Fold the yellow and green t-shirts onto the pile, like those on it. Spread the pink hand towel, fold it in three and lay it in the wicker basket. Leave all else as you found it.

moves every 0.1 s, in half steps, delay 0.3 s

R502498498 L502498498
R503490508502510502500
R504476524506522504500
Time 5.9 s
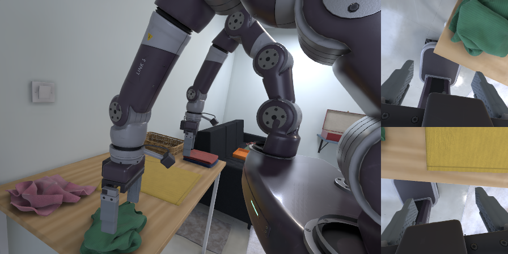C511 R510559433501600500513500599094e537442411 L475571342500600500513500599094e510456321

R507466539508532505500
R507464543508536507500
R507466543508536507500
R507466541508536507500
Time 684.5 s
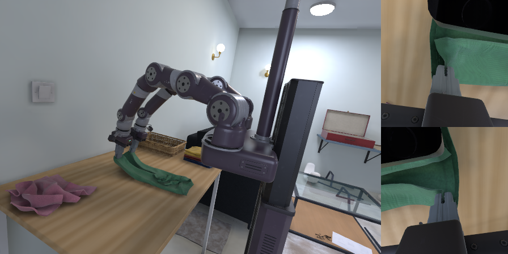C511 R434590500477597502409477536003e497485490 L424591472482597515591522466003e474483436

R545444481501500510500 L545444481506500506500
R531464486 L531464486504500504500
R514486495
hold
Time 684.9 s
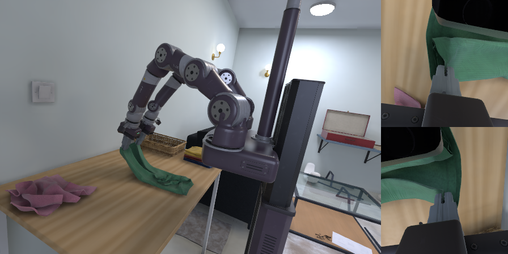C511 R443578497468595504412468535003e505469488 L432578469475595519589531467003e481467432

hold
L502498500
hold
R504496496
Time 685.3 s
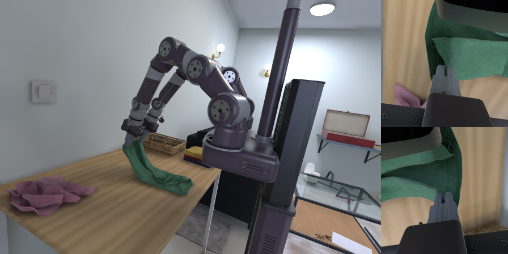C511 R444576496468595504412468535003e507468487 L434576468474595520589531467003e482465432

hold
hold
hold
hold
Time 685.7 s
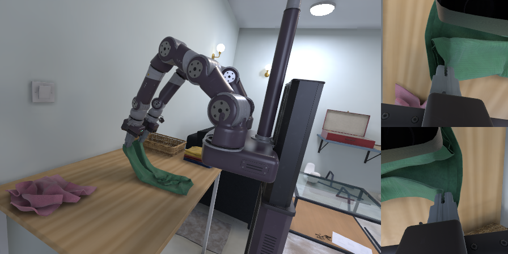C511 R444576496468595504412468535003e507467487 L434576468474595520589531467003e483465432

hold
B498500500
B490500500
B477500500
B462500500
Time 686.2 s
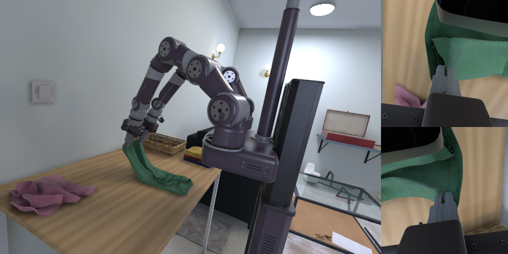C511 R444576496468595504412468535003e507467487 L434576468474595520589531467003e482465432

B450500500
B442500500
R504496498 B438500500
B438500501
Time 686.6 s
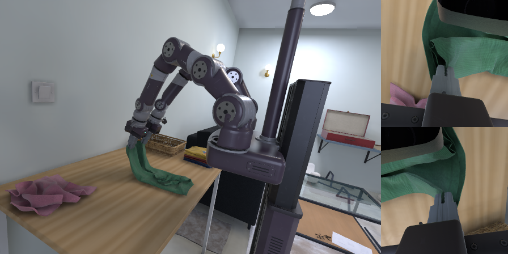C511 R451577493468595504412469535003e515467484 L441577465475595520589531467003e491464429

B443500501
B452500500
B463500500
B477500500
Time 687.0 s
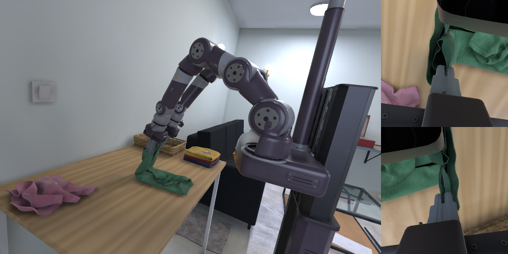C511 R479576482468594504412468535003e543467473 L469576455474594520589531467003e519465418

hold
hold
hold
hold
